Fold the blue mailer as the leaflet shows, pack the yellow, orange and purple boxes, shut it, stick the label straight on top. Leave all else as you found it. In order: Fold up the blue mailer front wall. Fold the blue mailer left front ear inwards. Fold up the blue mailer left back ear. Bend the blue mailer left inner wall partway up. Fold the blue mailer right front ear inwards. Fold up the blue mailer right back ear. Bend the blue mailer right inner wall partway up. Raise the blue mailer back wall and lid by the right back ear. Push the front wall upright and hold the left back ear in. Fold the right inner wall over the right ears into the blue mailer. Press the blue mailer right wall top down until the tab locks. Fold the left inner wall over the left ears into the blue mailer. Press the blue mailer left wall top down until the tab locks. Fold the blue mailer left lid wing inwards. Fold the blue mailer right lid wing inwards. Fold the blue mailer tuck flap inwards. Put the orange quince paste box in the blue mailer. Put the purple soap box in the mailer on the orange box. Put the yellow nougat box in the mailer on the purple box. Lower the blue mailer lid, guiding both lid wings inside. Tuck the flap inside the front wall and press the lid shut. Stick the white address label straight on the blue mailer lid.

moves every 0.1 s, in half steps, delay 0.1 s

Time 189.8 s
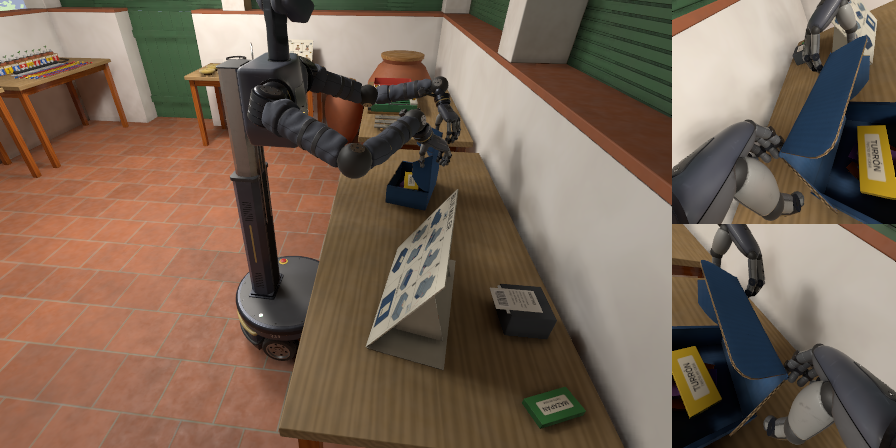C535 R586641555503599517594492533054t515512624i521581626m504582625r487582621l473584609e511603475 L610641612490599487458508590054t515488624i521419625m504419625r488418622l473416609e535613666

hold
R501500519 L486500487
R499500537498500499500 L473502475498500499500
R496502539498500496500 L468504479498500496500
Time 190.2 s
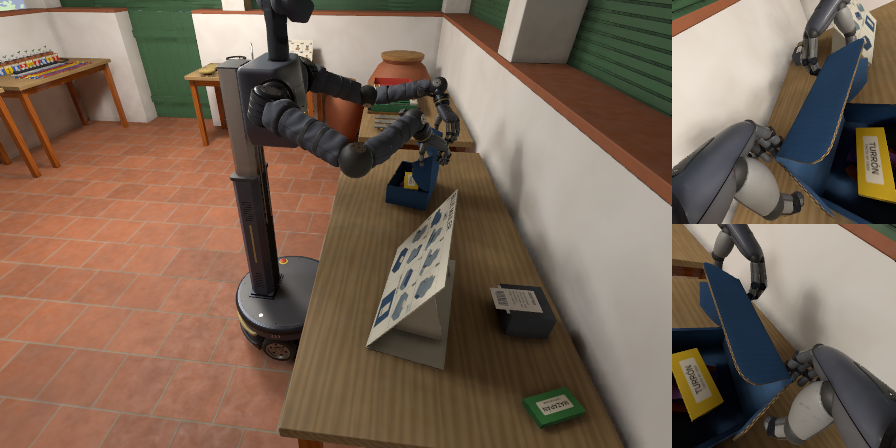C535 R586642558503599517594492533054t515512624i521581626m504582625r487582621l473584609e512604477 L608641610490599487458508591054t515488624i521419625m504419625r488418622l473416609e534613666

R487504534497500494500 L468506488496500495500
R477508524498500492500 L467508497495500493500
R472512516498500487500t501502500 L468514507493500489500
R467520513497500482500 L467520513490500485500
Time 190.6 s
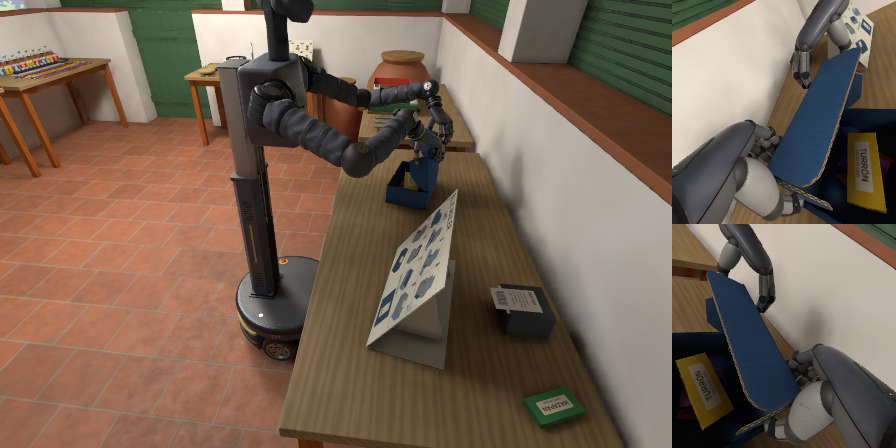C535 R583643564508599515593487533055t514511624i521581626m504582625r487582621l473584609e513605480 L601643608496599484459513590055t514488624i521419625m504419625r488418622l473416609e529618672

R463528515495500481500 L463526515489500484500
R463530515495498481500t501502500 L463530515490500482500t502499500
R466532515493498480500 L466534515490502482500
R468536511493500480500 L469534514490502482500
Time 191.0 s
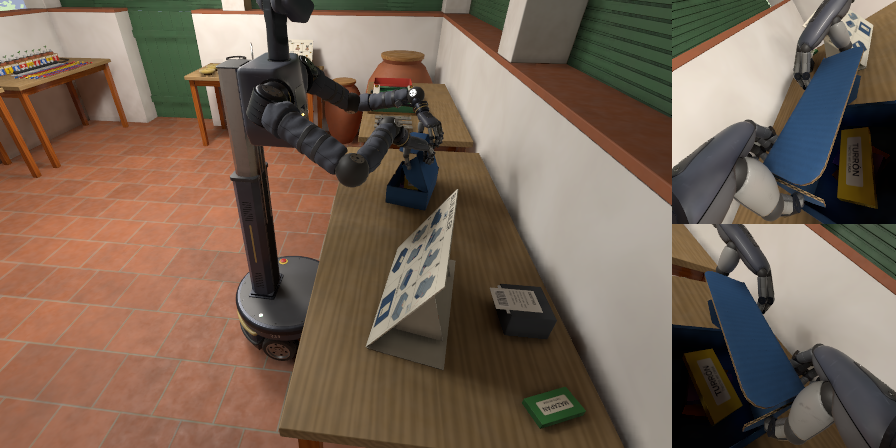C535 R575649567523597511590475535055t514512624i521582626m504582625r487582621l473584609e510612479 L594649611509597476462526589055t515488624i521418625m504419625r488418622l473416609e518625681

R471536511495500481500t502502500e481534501 L472536512490502482500
R473536510495498481500 L475538511490502482500t501498500
R478536510495498481500 L478536510490500485500
R487524506497498489500i500499499 L487524506495500493500
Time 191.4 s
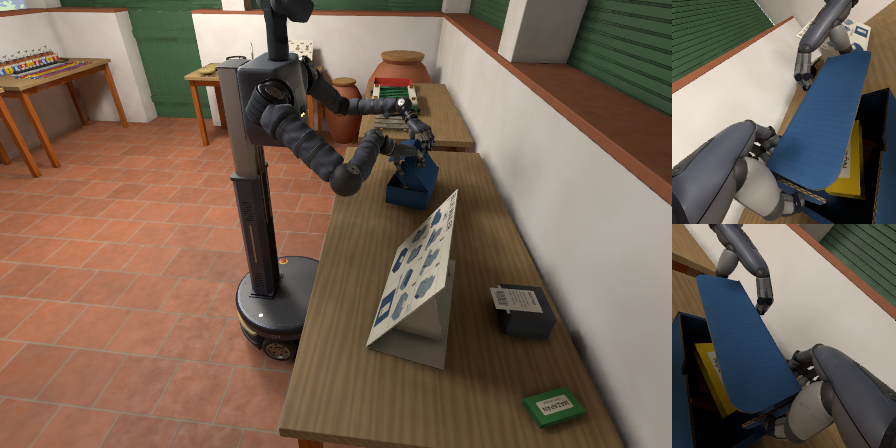C535 R570656569538592507585462537055t515512624i521582626m504582625r487582621l473584609e505620479 L588656614521592468467538586055t516488624i521418625m504419625r488418622l473416609e505631687

L496508502499500497500i500502499
hold
R500502500i501498500 Lt500498500i500503500
Rt500502500 L500502500
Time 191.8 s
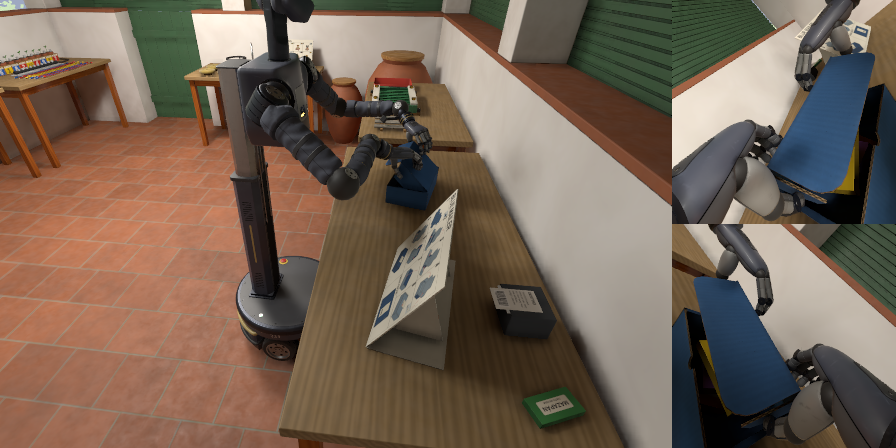C535 R569658570540591507584460538055t516512624i521582625m504582625r487582621l473584609e504623479 L587658614524591467468540586055t515488624i521418625m504419625r488418622l473416609e502633688

hold
Ri500498501 L501504498
hold
L501504498500502500500
Ri500498500 Li500503500
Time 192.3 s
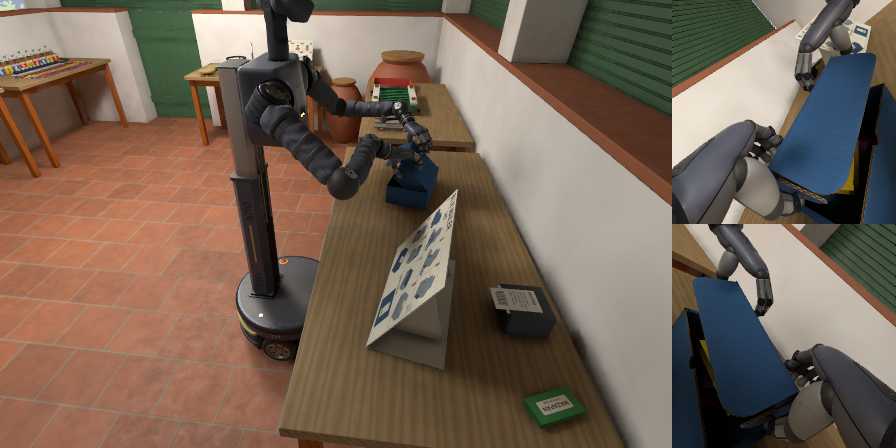C535 R569658570540591507584460538054t515512624i521582626m504582625r487582621l473584609e504623479 L587658614524591466468540586055t515488624i521418625m504419625r488418622l473416609e502633688

L500502500500500500500
hold
R499500497 L503498502
R498500492 L511492509
R496500491 L513476514502494504500t500505501i500495501m500494501r500494500l500497500
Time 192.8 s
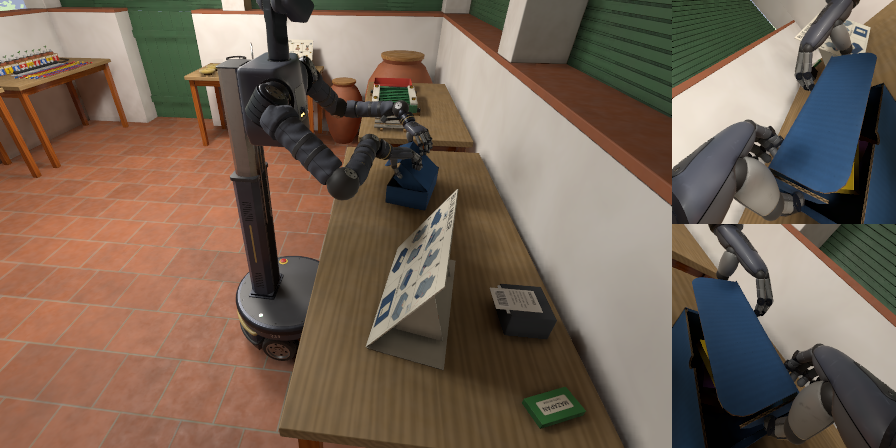C535 R568658569540591507584460538054t515513624i521582626m504582625r487582621l473584609e503623479 L588658614524591466468540586054t515488624i521419625m504419625r488418622l473416609e502633688

Rt500501500 L506452517509482512500t499507500i500493500m500494500
R499502497 L493444512512476519500t500506500
L481450505514474520500
Ri500497499 L473466495514474520500
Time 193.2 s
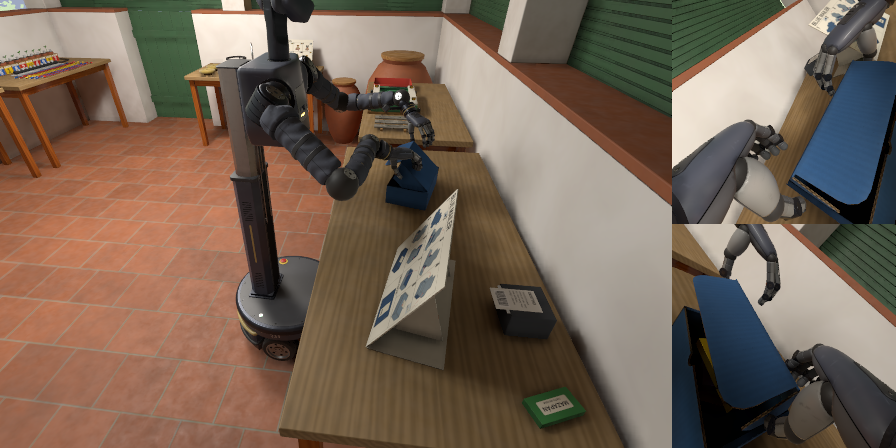C535 R568658568540591507584460538054t515513624i521582626m504582625r487582621l473584609e503623478 L588648618518595475453530583066t515494625i521413625m504413625r488412622l473413609e505627691

Ri500496499 L467476485513474521500
Rt500500501 L462488473513474521500
Rt500499500 L462496466511474520500
Ri500496500 L468504460511474520500
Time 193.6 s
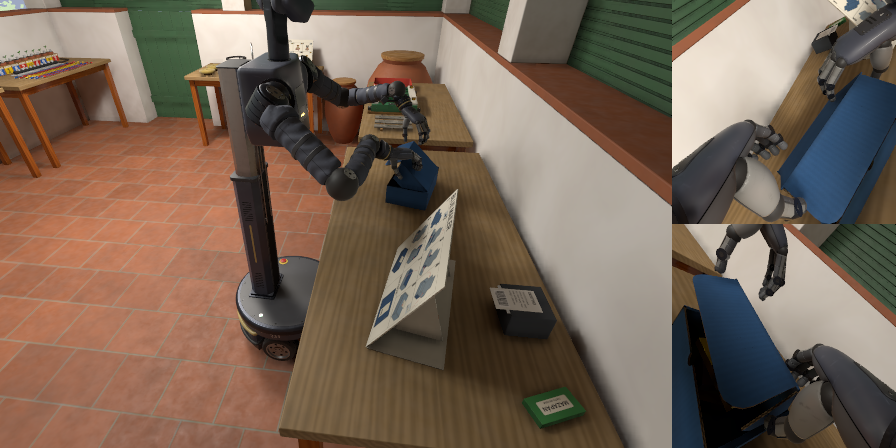C535 R568658568540591507584460538054t515513625i521582625m504582625r487582621l473584609e503623478 L580644614506599488434513574067t515494625i521413625m504413625r488412622l473413609e507623693

L474514453513474521500
L484518451512476519500
Ri499496501 L496518459510480515500
L500516472503486506500t500496500i500505500m500505500r500504500l500504500
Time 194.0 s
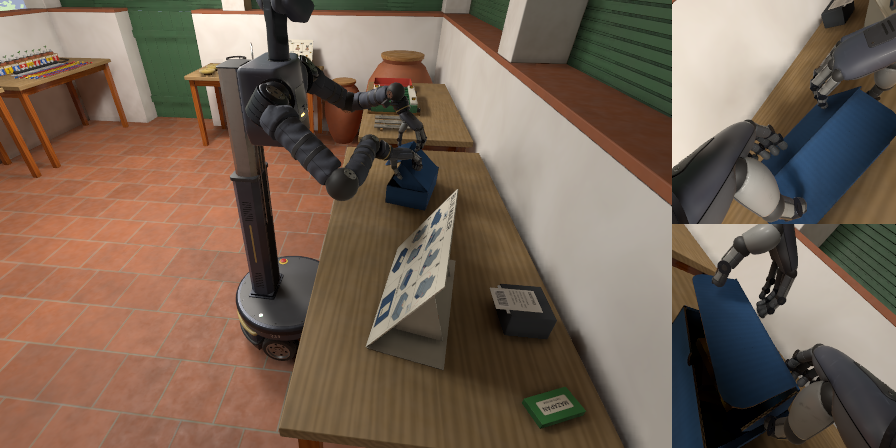C535 R568658568540591507584460538054t515512624i521582625m504582625r487582621l473584609e503623478 L575647605493600497420496560067t515494625i521413625m504413625r488412622l473413609e515625684

L498514487494494494500
R491490483i500496500 L496514500490500485500t500496500i500505500m500505500r500504500
R481472454 L495516504488500481500t500496500r500503500
R472456433i501498499e467462437 L495518501484500479500t500499500m500501500r500507500l499504500
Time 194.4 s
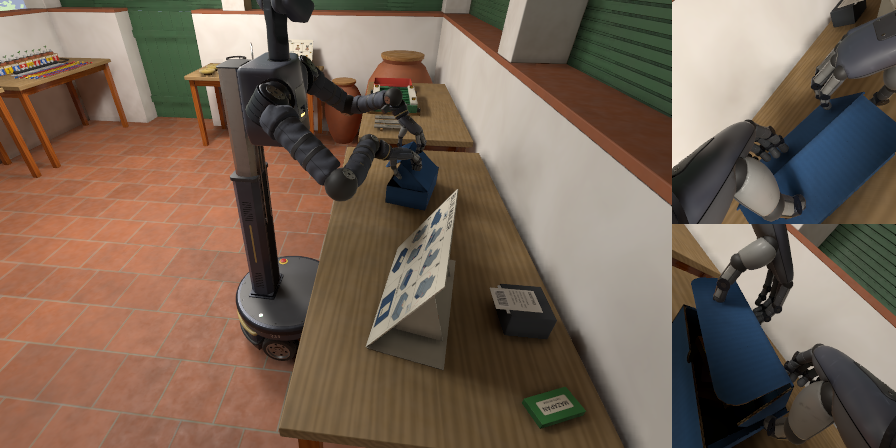C535 R567656565540591507584460538053t515512624i520579626m504582625r487582621l473584609e502622477 L575651602499600493418503557057t516491625i521418625m504418625r488416622l473417609e514628682

R469454426i501502499e461454433 L494520499483500474500t500495500i500503500m500501500e445512535
R474452425501502498500i500504500e453454433 L496520500480500470500
R482444424503504499500 L496518502479500472500t500493500i500504500m500503500r500504500l500503500
R486440425504506500500 L496520502481500473500t501493500i500504500m500503500r500504500l500504500
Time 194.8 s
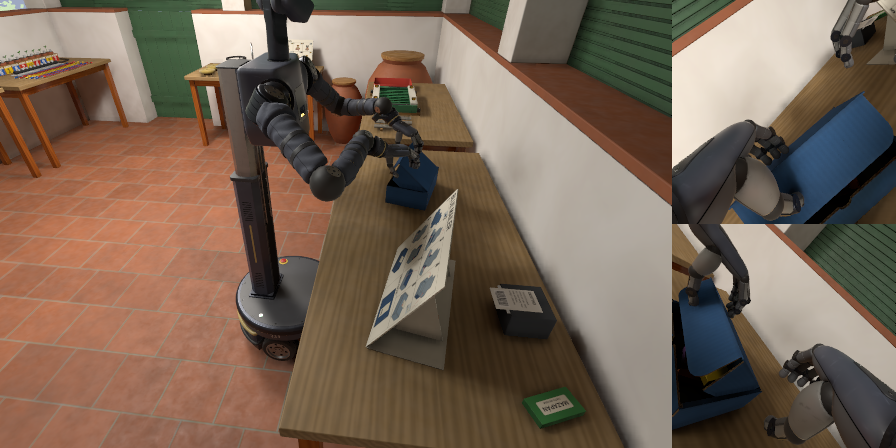C535 R561646549541591507584459536054t515512624i521581625m504582625r487582621l473584609e493613462 L574654602518596479421527555053t515488625i521421625m504419625r488423622l472421609e503631689

R487440423504508500500 L496520500481500473500i500504500m500504500r500504500l500504500
R488442421504508500500 L493524500482500476500t501494500i500505500m500504500r500504500l500504500
R488442421504506500500 L489530503485500478500t501494499m500504500l500503500
R487442423504506500500 L486534504488500481500t501493499i500505500m500503500r500503500l500503500
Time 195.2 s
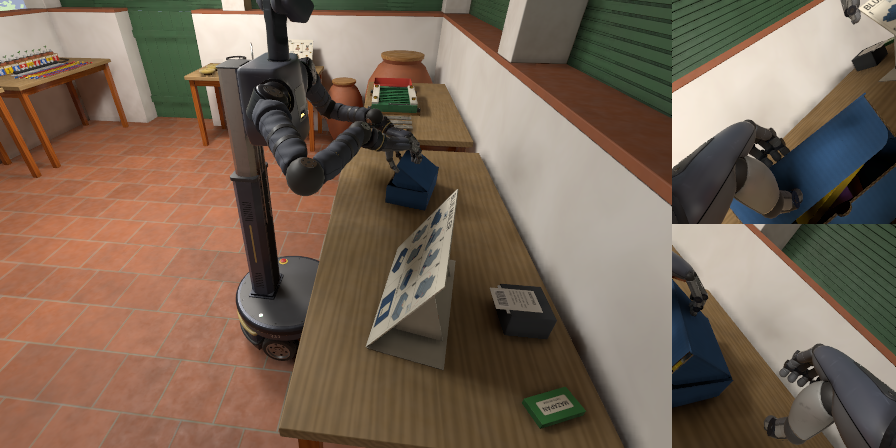C535 R557632532542591508585458530054t515512624i521581626m504582625r487582621l473584609e479602450 L573658602536587467428548550044t514484625i521425625m504424625r488428622l472426609e490636692

R487440423504508500500 L486532504493500489500t501493499i500505499m500503499r500503500l500503500
R488440421504506500500 L488532505497500494500i500505499r500502499l500503500
R486442420504506500500 L491530504496500495500r500502499
R487446427504506500500 L491524504499500502500t500497500i500502500m500501500r500501500l500499500
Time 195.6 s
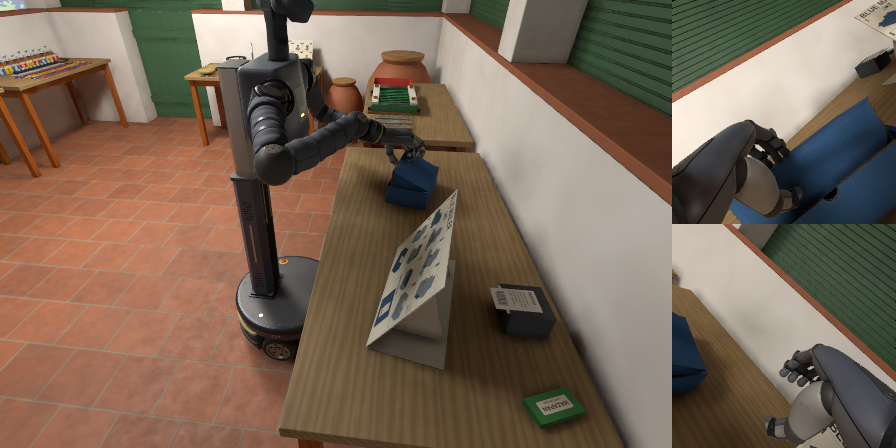C535 R554619514542590509587457525054t515512624i521581626m504582625r487582621l473584609e462591443 L571664603543582462432557547041t515482624i521426625m504426625r488430622l472429609e480640692

R489454440504506500500 L491518504507500511500t500501500i500499500m500499500r500499501
R494468459 L494514503511500516500t500502500i500498500m500499500r500498500l500497500
L496512502513500517500
L494516503513500521500m500499500
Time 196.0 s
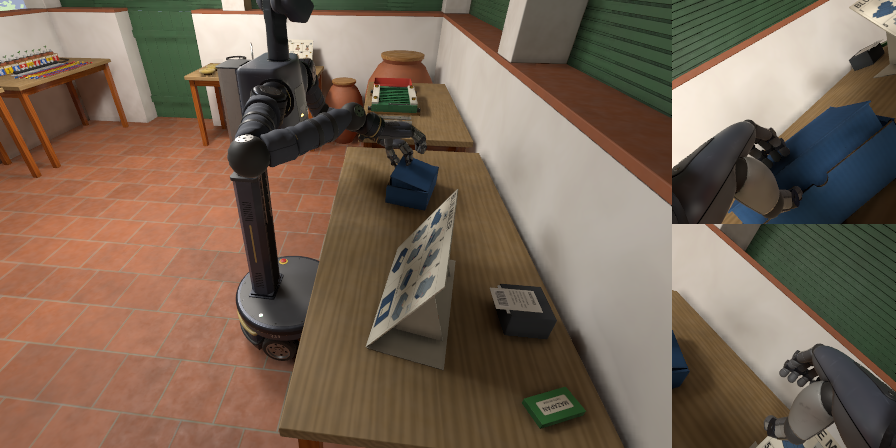C535 R552610503543590510588456521054t515512624i521581626m504582625r487582621l473584609e449585441 L569667604537587466428549549042t515481624i521424625m504424625r488428622l472427609e481639692

R502502501 L493524505515500525500t500505500i500498500m500499500r500498500l500498500
L493526505517500526500t500506500i500494500m500495500r500493500l500492500
L493524505516500523500m500495500r500489500l500489500
L496518502514500520500r500492500
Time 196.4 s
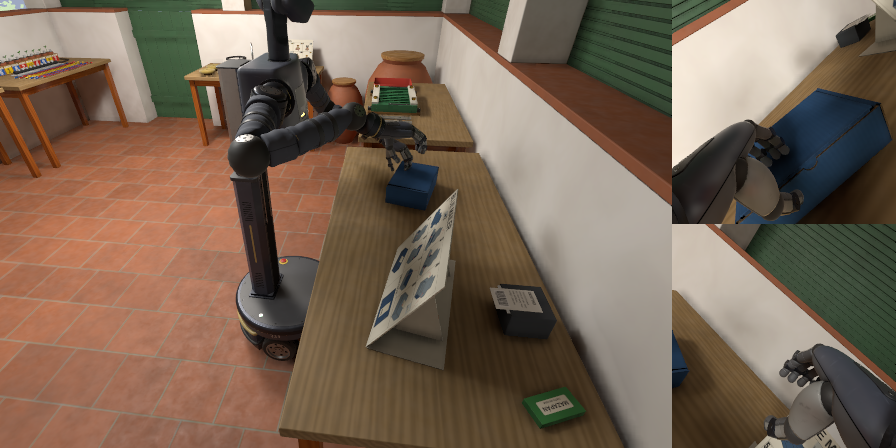C535 R552610503542590510588457521054t515512624i521581626m504582625r487582621l473584609e449584441 L567673605520595478421529554053t515487624i521420625m504418625r488423622l472421609e488636693

L500510500511500516500r500497500
L500492500507500511500
L499462502m500502501
L503430506500500500500m500503501
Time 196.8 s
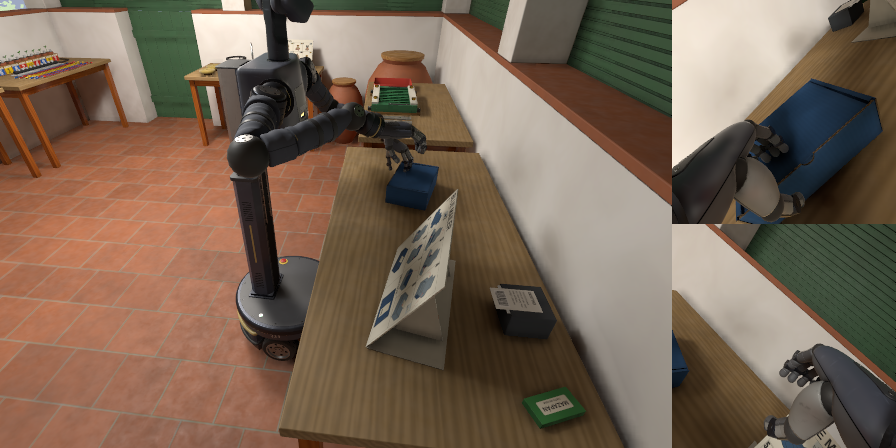C535 R552610503542590510588456521054t515512624i521581626m504582625r487582621l473584609e449584441 L566672606511598484419518556057t515489624i521418625m504416625r488417622l473415609e493635691

L504414516497498494500m500502500
L503410523495496488500
L504410525495496488500
L508412526495498488500
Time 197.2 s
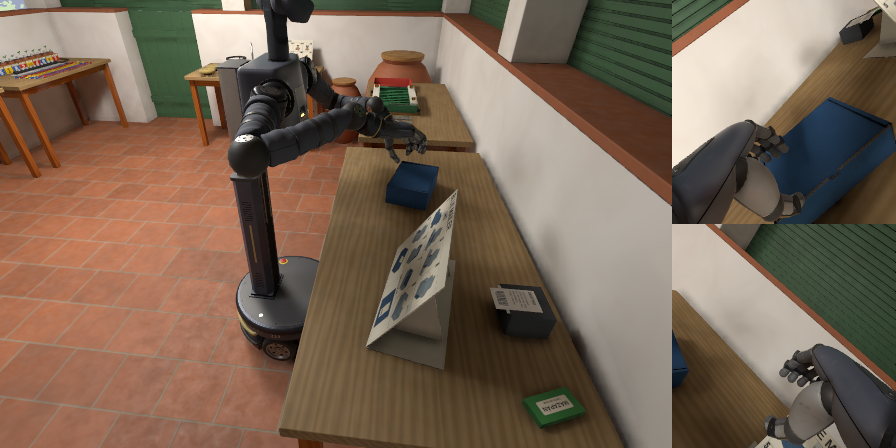C535 R552610503542590510588456521054t515512624i521581626m504582625r487582621l473584609e449584441 L567653609517597483419524554056t515489624i521418625m504418625r488417622l473415609e495628696

L508414526495496488500
L505414526495496488500
L505412526495496488500
L505412526495496488500
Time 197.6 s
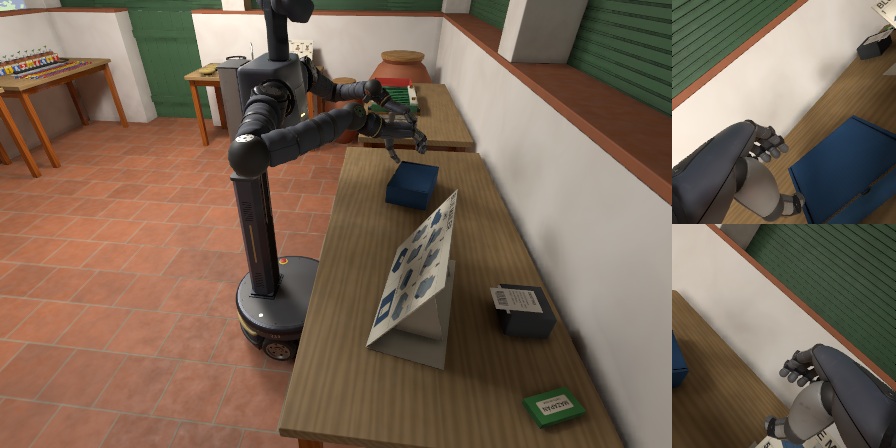C535 R552610503542590510588457521054t515512624i521581626m504582625r487582621l473584609e449584441 L569633615527594480420533550056t515489624i521418625m504418625r488417622l473415609e495619702

L505414526495496488500
L506422522497496489500
L505434519497498489500
L504456514
